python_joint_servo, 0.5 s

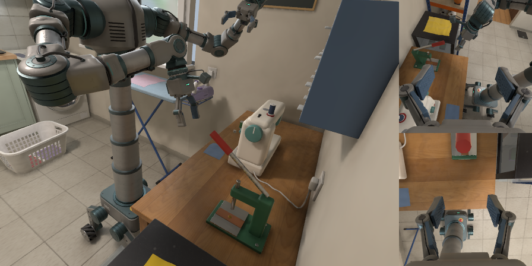R joints 69 34 -73 117 -124 98 -107, 474 -98 336, 35 0 -94, 4 -100 2, 70. L joints 58 52 -20 103 -58 89 -25, 441 208 608, 3 -88 -47, -98 -12 15, 96. Torso joints 534. Camera 823 -604 634, -45 75 -49, 83 56 9
right.servo_j([1.201, 0.591, -1.269, 2.044, -2.170, 1.704, -1.871])
right.gripper.move(0.070)
left.servo_j([1.018, 0.908, -0.345, 1.798, -1.008, 1.550, -0.435])
left.gripper.move(0.096)
torso.move(0.534)

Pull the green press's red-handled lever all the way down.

finish()
